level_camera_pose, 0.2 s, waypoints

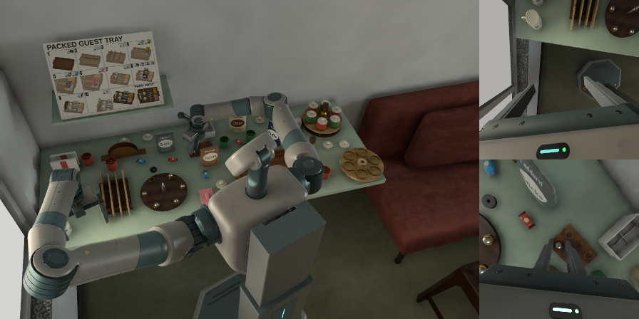R -172 1524 1397, -14 98 10, 57 0 82, 30. L -482 1268 785, 0 100 0, 84 0 54, 128. Base. Camera 1558, 3 75 66, 100 -4 0
R457881599486598510557500582030 L380817446500600500584500554128 B500500500

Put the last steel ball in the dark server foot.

R457883599485598510557500582030
